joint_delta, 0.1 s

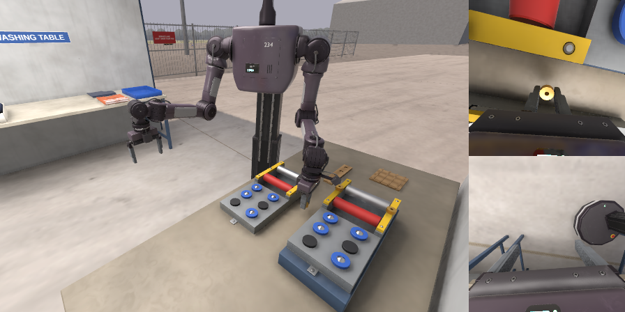R joints 14 8 17 91 13 -107 82, 490 -393 166, 0 0 -100, -93 38 0, 110. L joints -7 -2 12 97 -5 -90 65, 412 288 46, 0 0 -100, 95 -30 0, 27. Torso joints 915. Base. Camera 1125 278 619, -81 -33 -48, -37 93 0

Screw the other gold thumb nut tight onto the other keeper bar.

L499501490566543434552489 B500500500
